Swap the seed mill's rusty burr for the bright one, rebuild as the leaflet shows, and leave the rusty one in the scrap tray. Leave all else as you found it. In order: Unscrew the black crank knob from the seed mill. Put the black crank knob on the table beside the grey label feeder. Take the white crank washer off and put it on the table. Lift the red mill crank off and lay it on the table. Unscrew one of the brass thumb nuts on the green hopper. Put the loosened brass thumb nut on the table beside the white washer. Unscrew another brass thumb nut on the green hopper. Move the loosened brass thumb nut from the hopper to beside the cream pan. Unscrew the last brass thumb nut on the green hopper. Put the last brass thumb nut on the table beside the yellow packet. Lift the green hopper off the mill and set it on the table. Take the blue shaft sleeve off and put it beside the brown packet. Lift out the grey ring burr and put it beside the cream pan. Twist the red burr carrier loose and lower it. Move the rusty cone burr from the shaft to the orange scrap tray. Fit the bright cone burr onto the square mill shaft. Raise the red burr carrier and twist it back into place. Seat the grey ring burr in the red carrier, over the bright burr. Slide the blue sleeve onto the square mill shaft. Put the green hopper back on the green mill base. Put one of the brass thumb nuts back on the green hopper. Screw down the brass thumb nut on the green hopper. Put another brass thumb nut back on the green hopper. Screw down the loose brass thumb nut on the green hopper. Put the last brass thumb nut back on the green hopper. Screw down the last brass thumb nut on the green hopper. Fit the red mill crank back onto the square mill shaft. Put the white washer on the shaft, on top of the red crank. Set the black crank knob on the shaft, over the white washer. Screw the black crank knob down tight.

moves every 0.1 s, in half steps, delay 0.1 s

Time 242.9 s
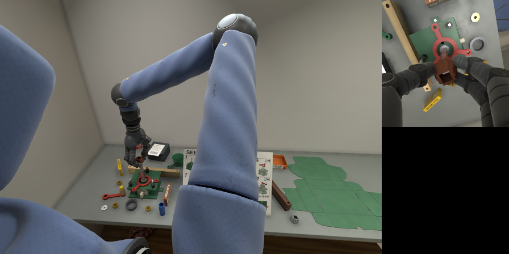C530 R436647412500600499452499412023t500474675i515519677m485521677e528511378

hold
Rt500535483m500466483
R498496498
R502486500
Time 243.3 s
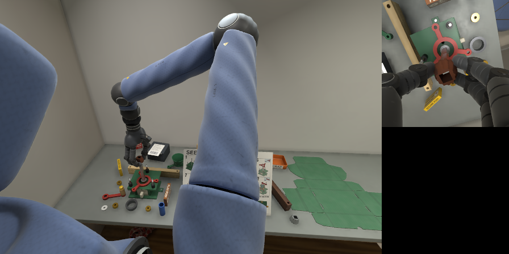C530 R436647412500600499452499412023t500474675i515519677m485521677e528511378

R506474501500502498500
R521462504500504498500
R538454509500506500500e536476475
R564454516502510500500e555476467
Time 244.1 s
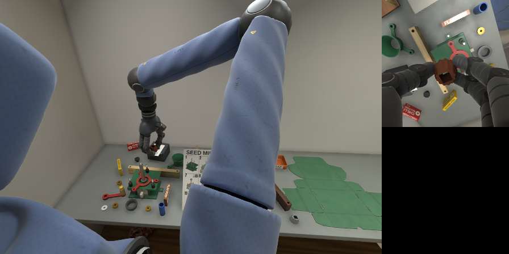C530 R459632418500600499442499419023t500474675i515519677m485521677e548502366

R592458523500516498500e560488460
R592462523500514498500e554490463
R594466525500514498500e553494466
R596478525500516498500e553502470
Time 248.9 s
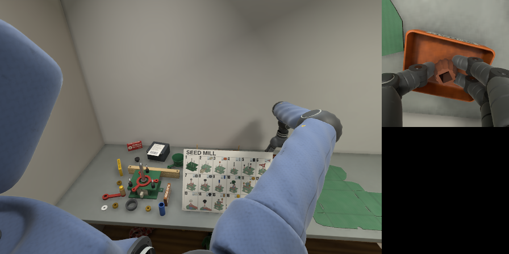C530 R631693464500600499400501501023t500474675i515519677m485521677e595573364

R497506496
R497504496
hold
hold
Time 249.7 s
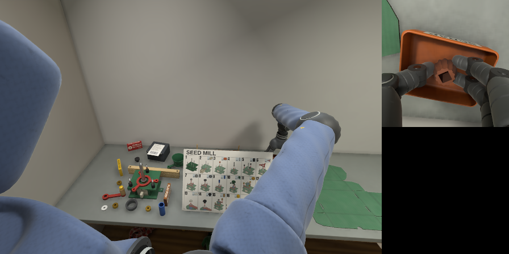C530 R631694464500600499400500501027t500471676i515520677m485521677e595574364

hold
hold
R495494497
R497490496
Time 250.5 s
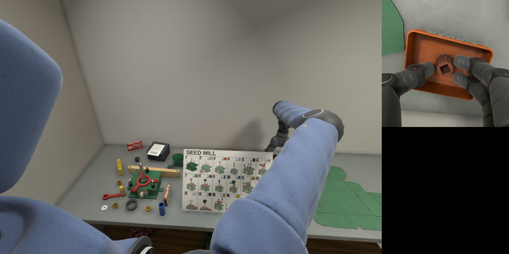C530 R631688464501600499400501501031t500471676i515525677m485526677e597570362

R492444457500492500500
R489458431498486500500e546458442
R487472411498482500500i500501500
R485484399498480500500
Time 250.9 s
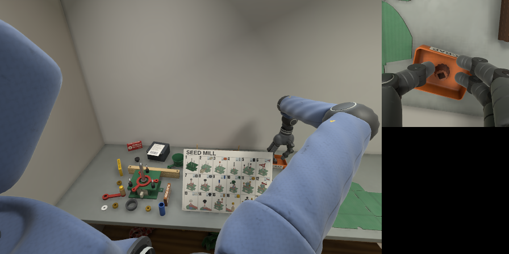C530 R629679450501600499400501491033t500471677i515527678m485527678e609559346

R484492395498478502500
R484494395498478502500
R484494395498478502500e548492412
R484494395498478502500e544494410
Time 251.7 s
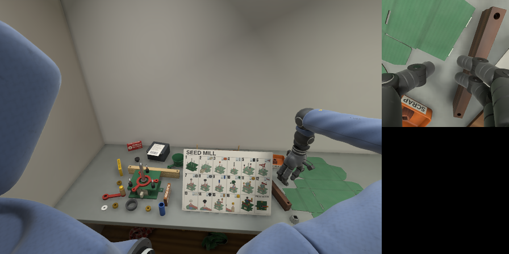C530 R622678403501600500409501459033t500471677i515527678m485527678e632556301

R486498395498478500500e528522409
R484500395496478501500
R485506401496480501500
R488514413498482500500
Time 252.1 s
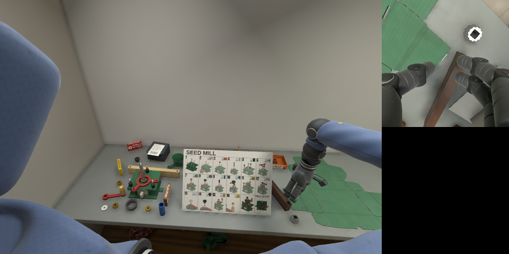C530 R619678381501600500417501445033t500471677i515527678m485527678e638562279

R489522429498484500500
R493522450498488500500
R494518467498492500500e505528473
R494512479498496500500e503524485
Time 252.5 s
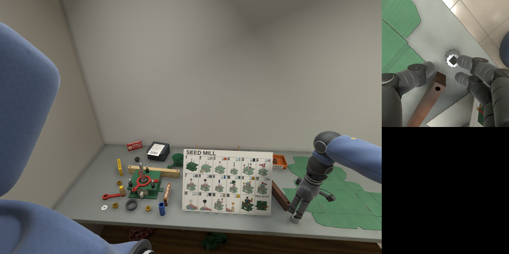C530 R618683369501600500423501437033t500471677i515527678m485527678e640569268

R497508486498498500500e501514496
Re500502500
R498496498
hold
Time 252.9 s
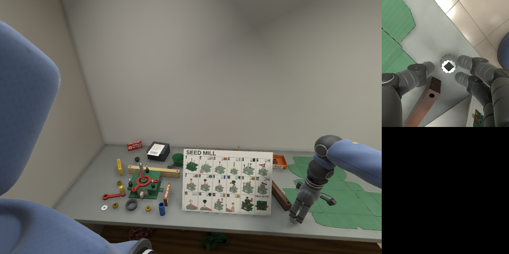C530 R618685368501600499423500436033t500471677i515527678m485527678e640571267

hold
R496494499500514500500t500497500i500503500m500504500
R496492499500528500500
R496492499502534500500t500497500m500503500
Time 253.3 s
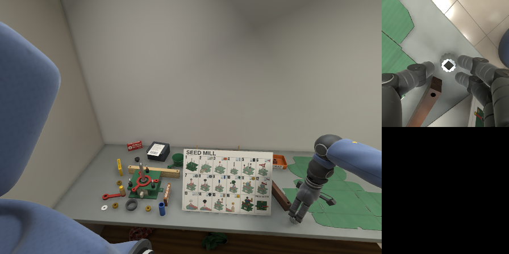C530 R617684368500600499417500444037t500470677i515529678m485529678e640571267

R496490499502534500500
R494490499500534500500
R494492499500534500500
R494492499500532500500
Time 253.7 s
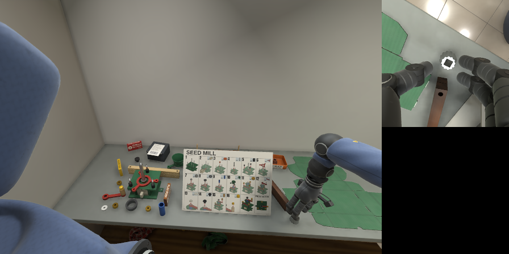C530 R617683368500600499405500469039t500468677i515530678m485530678e640571267

R496490499500532500500
R496490501500534500500e500496502
R494492499502534500500e498496502
R494492499502534498500
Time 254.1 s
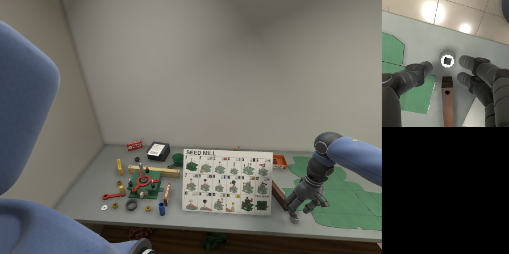C530 R616682368500600499400500494039t500468677i515530678m485530678e640570267

R496494499500532500500
R496496499500532500500
R494498499500534500500
R494500499500532500500
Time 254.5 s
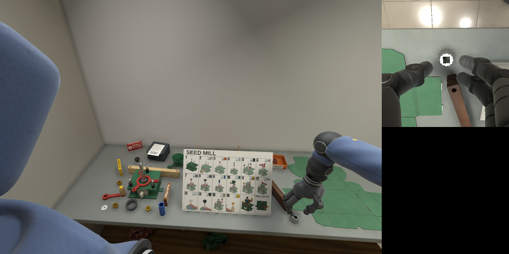C530 R616682368500600499402500520039t500468677i515530678m485530678e640571267

R496506499500528500500
R496510499500520500500
R497512496502510500500
R498506498
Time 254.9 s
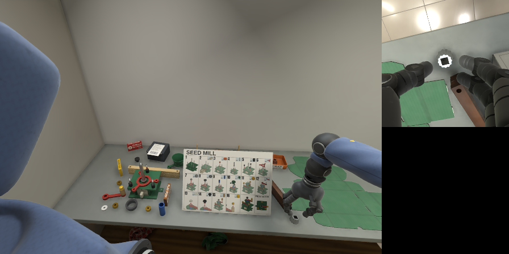C530 R615684368500600499406501535039t500468677i515530678m485530678e640572268

hold
hold
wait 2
R497504496
R499514496
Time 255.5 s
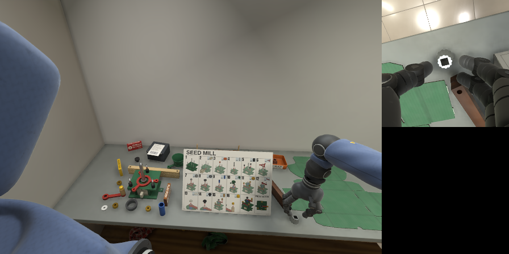C530 R615685368500600500406500535039t500468677i515530678m485530678e640572267

R499524496e498500511
R498532498500502498500
R498530500
R500524498500500500500
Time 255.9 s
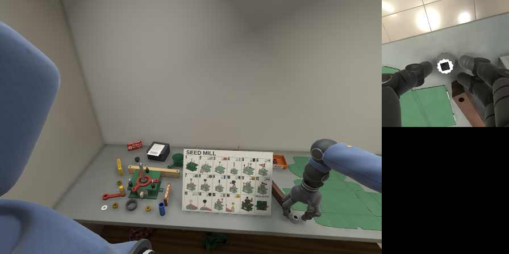C530 R615691368501600499407501536039t500468677i515530678m485530678e640572270

R499516496e502516498
R497510496e502518498
hold
hold
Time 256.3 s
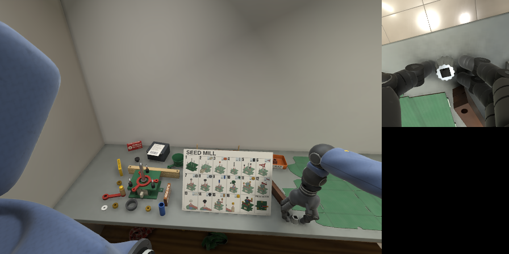C530 R615695367501600499407501536039t500468677i515530678m485530678e640574270

hold
Rt500504500i500496500m500496500
Rt500505500i500495500m500495500
Rt500505500
Rt500505500i500495500m500495500
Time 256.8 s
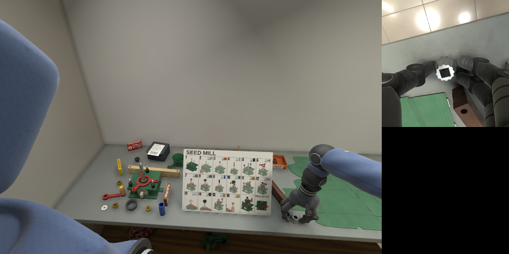C530 R615695368500600499407501536033t500472677i515527678m485527678e640574270

R498498498t500499500i500495500m500495500
hold
Rt500501500i500501500m500501500
Rt500518494i500491497m500491497
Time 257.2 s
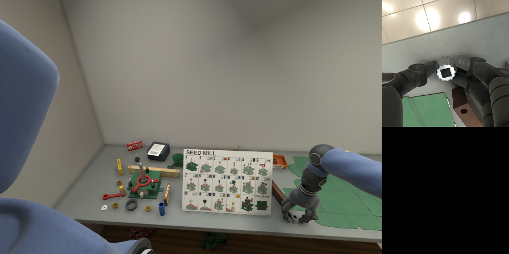C530 R615695368500600499407501536029t500472677i515523678m485523678e640574270

Rt500532487i500479492m500479492
R498498498t500539479i500469486m500469486
Rt500536480
R498492498t500537480i500468485m500469486
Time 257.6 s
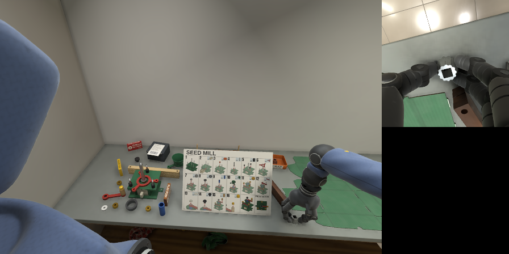C530 R615695368500600499407501536022t500477676i515523677m485522677e640574270

R498486498t500536481i500468486
R498476498
R496466499
R496456499
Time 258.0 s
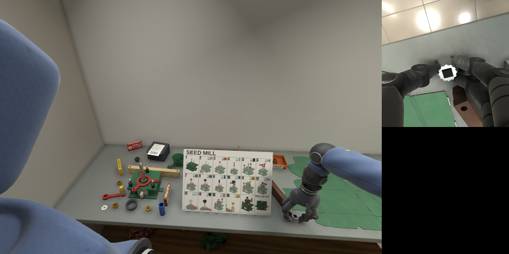C530 R615692367501600499407501536022t500478675i515523677m485522677e640574268

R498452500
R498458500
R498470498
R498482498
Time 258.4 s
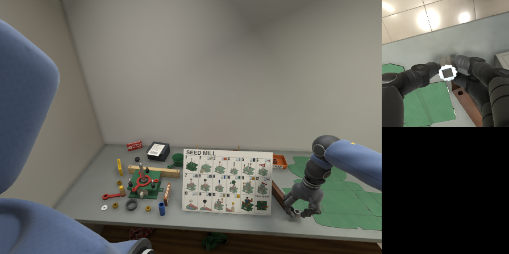C530 R615684368501600499407501536022t500478675i515523677m485522677e640573267

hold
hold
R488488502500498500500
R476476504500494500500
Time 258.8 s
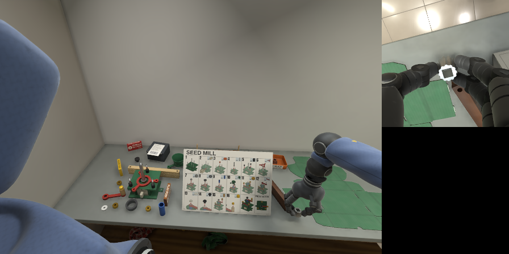C530 R615682368501600499407501536022t500478675i515523677m485522677e640573267

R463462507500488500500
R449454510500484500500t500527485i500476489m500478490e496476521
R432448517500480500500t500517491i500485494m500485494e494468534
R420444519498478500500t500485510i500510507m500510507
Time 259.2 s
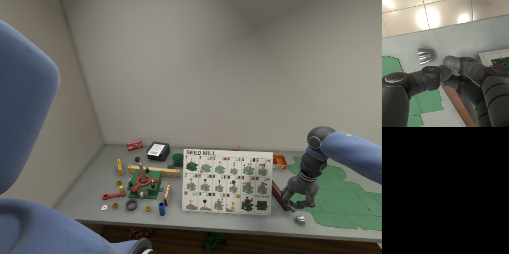C530 R606674370501600500403501526000t500498667i515505671m485506671e639568272

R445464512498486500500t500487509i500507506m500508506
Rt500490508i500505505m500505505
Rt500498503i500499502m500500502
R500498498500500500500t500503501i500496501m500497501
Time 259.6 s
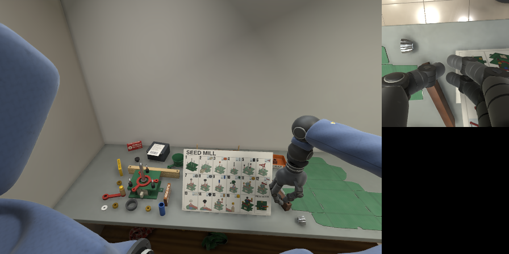C530 R597668372501600499402501518003t500487676i515512678m485513678e639565276

R500498498500494498500t500490500i500509500m500509500
R506502497498484498500t500481500i500519500m500518500
R513506495496476501500t500477500i500524500m500522500
R519510492496470499500i500517500
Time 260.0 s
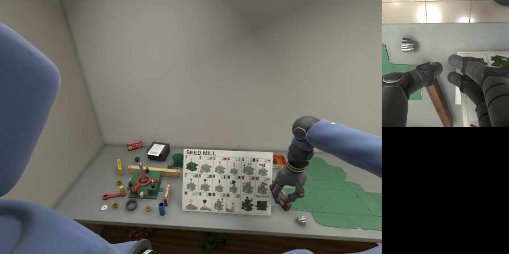C530 R598669372502600498400502509023t500476677i515521678m485522678e639565277

R521512492496466499500m500509500
R521512492496466499500e498498502
R519512492495468497500e499496504
R519510492495468497500e500502502
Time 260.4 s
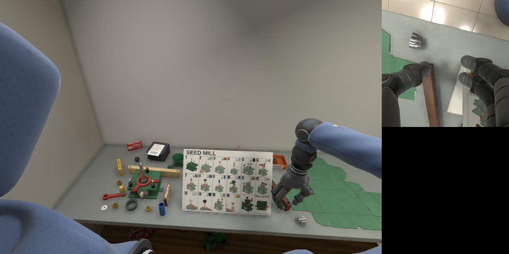C530 R604673370503600495401502484046t500465677i515534678m485534678e639565277

R519510492495466497500e502502498
R521510494497466496500e498502502
R521510494497466496500
R519510492495468497500
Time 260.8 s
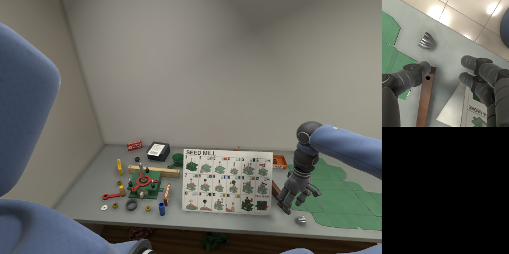C530 R609676369506600493409503458047t500465677i515534678m485534678e639565277

R519512490495468495500
R519512492497466494500
R519510492497466496500
R521510492499468496500
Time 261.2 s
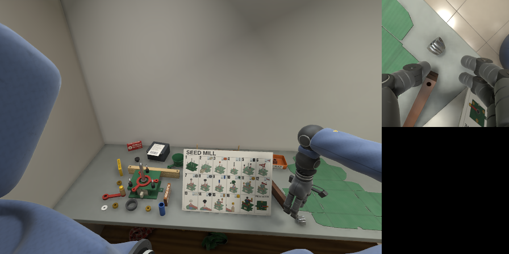C530 R614679368511599492423503436047t500465677i515534678m485534678e639567277

R521510492499468494500e502506489
R519510492497466494500e501502494
R515508495497470496500e502506489
R513508493499476496500e503508483
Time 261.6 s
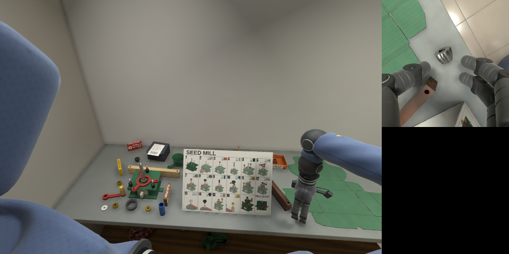C530 R619682367515599494442504419047t500465677i515534678m485534678e639568274

R509504494501484496500e502508487
R504500497500492498500
R498498498500498500500
hold
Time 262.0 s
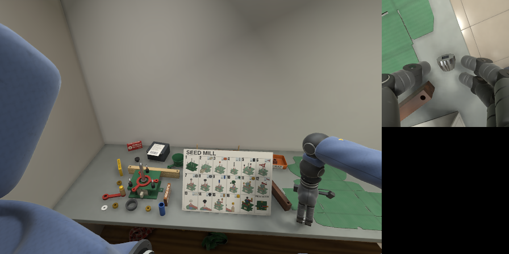C530 R621683366517598495451505413047t500465677i515534678m485534678e639568273

hold
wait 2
R499494496
hold
hold
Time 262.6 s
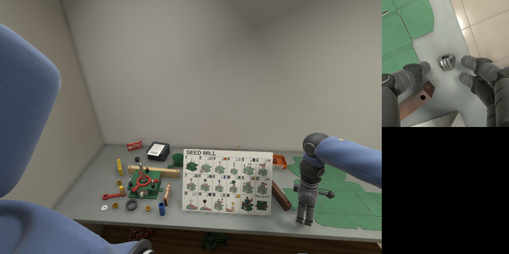C530 R621683366517598496450505413047t500465677i515534678m485534678e639569272

hold
R498506498
R498516498500498502500
R498526498500496502500
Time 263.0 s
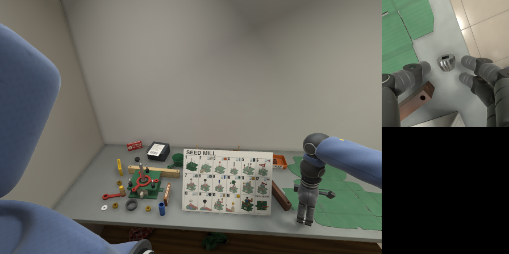C530 R621685366517598496451505413047t500465677i515534678m485534678e639569272

R498532498500496502500
R498530498
R500524498
R498518498
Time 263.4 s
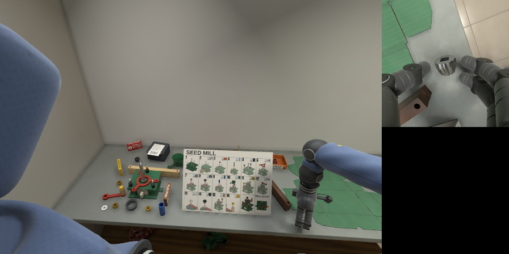C530 R621692366516599496452504412047t500465677i515534678m485534678e640571274

R498510498
R498502498
hold
hold
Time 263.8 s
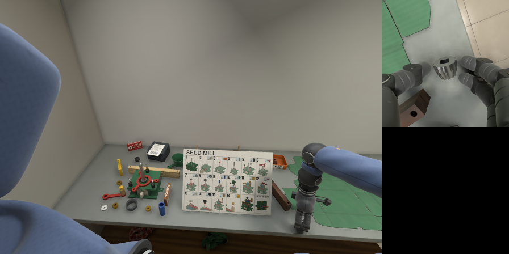C530 R621694366516599496453504412047t500465677i515534678m485534678e640571274

Rt500509500i500495500m500492500
Rt500510500m500490500
Rt500505500i500495500
Rt500504500i500495500m500496500
Rt500501500i500499500m500501500
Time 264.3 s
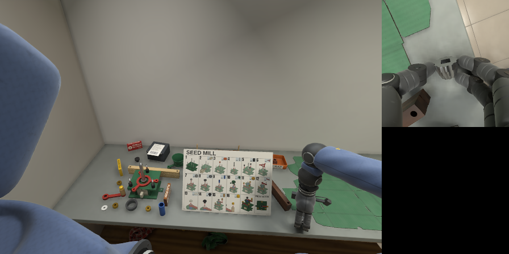C530 R621694366516599496453504412032t500472677i515529678m485525678e640571274

Rt500506499i500497499m500498500
Rt500511496i500493497m500493498
Rt500516494i500488496m500488496
R498494498t500514495i500487496
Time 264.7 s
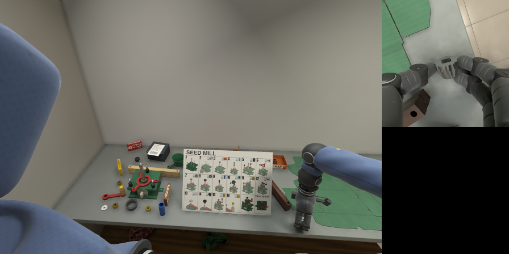C530 R621694366516599496452504412026t500476676i515528678m485523677e640571274

R498490498t500511497m500494499
R498484498t500508498i500488497m500498500
R498480498m500499500
R498480498t500507497i500489497
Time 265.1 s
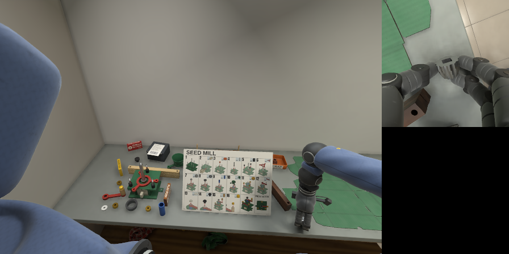C530 R621693366516599496453504412024t500477676i515528678m485520677e640571273

R498480500t500507498
R498484500m500499500
Rt500508497
Rt500509497i500488497m500498500
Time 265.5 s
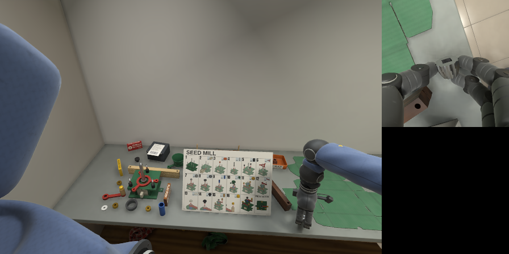C530 R621690366516599496453505412024t500477676i515528678m485520677e640571273

R498496498i500487497m500497499
hold
R498494498500502502500t500508498i500490498m500498500
R500494498501506506500t500507498i500491498m500499500e500498492
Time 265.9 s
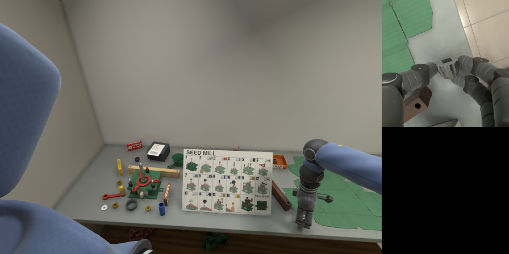C530 R621690366516599496452504412024t500477676i515528678m485520677e640571272

R502492500505512513500t500506498
R502490502506518519500t500505499i500492498m500501500
R504490499508522523500t500503499i500494498
R504490499511524524500t500502499m500502500
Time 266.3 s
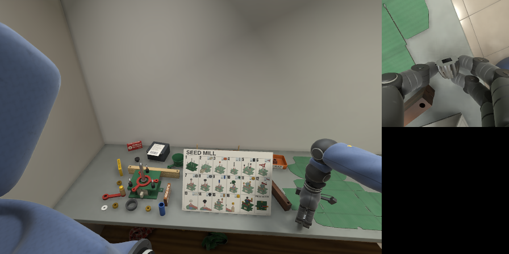C530 R622689366504600498443501418025t500477676i515529679m485520677e640573265

R504492499513524526500t500501500i500495499m500503501
R506492499513526526500
R506492499515526524500t500504499i500492498m500500501
R506492497517524523500t500506498m500498499
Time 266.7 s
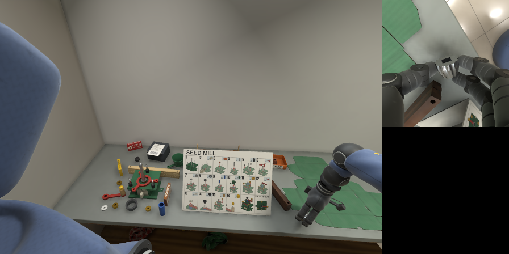C530 R623688367485599509428495431028t500475677i515528679m485523678e640580252

R504494497517524523500i500493498m500497499
R504496497519524523500t500504499i500495499m500499500
R506496497520526521500e490532425
R505496495522526520500t500503499m500501500
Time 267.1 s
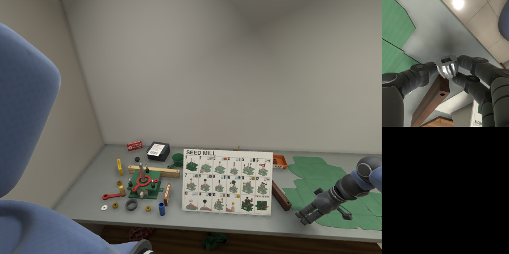C530 R624687367471592525417490444026t500476677i515528679m485522678e639588237

R503500493522524520500i500495499
R503502495524524518500t500502499i500496499
R501502494524524518500m500501500
R501502494525524516500
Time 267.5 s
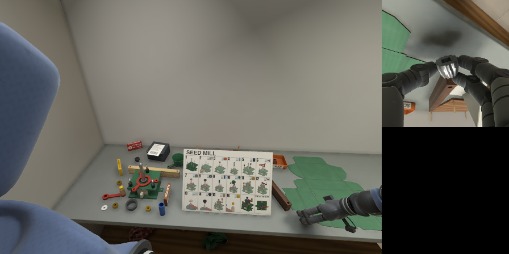C530 R625687367465582546410485459027t500475677i515528679m485522678e634595220

R501504494525526516500t500505499i500493498m500499500
R501506494527526513500t500507498i500491497m500497499
R499506494529524511500t500508498m500496499
R499506494529524511500t500507498i500493498m500497499
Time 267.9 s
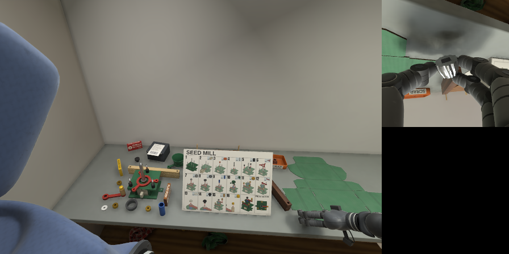C530 R625688367468568566406481473026t500476677i515528678m485522677e627604204

R499508494529524511500t500506498m500499500
R497508494528522509500t500504499i500494499m500501501
R497508494527522505500t500503499i500495499m500502501
R495508497525522505500e455568456
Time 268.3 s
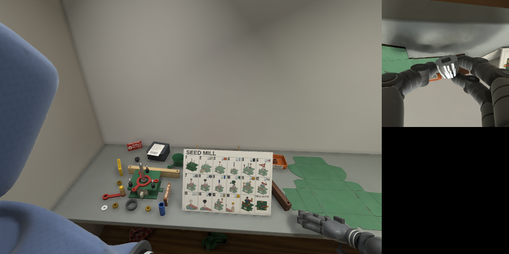C530 R626690367476550583404478486026t500476677i515528679m485521678e618615191

R493508497521518504500t500502499i500495499e459566465
R495506497518514501500i500496499
R497504496513510502500m500501500
R498500498
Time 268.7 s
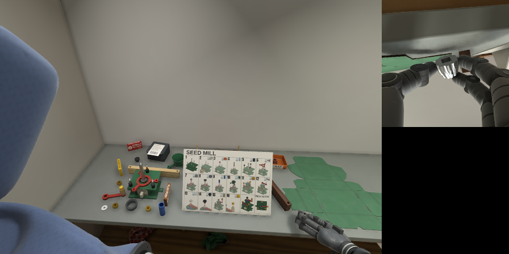C530 R626692367486537592403477495027t500475677i515528679m485522678e611626185

R498498500502500500500t500504499i500494498m500500499
Ri500493498m500497499
R498498498t500505499
R498500498t500508498i500491498m500496499
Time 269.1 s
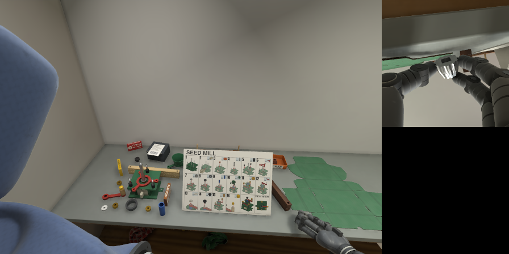C530 R626692367487535593403476495027t500475677i515528678m485522677e610627185

R498504498
R498506498t500506498i500493498m500498499
R498506500t500504498i500494498m500501500
R498504500t500503499i500495499
